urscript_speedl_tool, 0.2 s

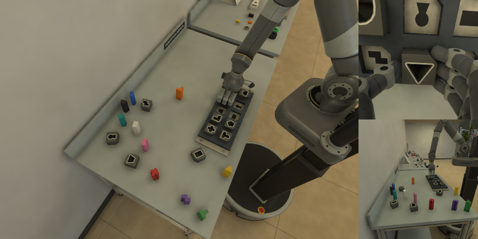R 301 873 695, -1 100 -1, -46 -1 -89, 53, tips 0 -38 175, 30 28 176, 0 39 178, -30 37 178. Base. Camera 927, 3 85 52, 100 -3 0

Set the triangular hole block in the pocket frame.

speedl(in_tool([-0.001, -0.005, -0.014, 0.00, 0.00, 0.00]), a=5)
rq_move(148)
set_thumb([0.000, -0.032, 0.000])
set_index([0.000, 0.048, 0.001])
set_middle([0.000, 0.028, 0.000])
set_ring([0.000, 0.028, 0.000])
set_base([0.000, 0.000, 0.00])
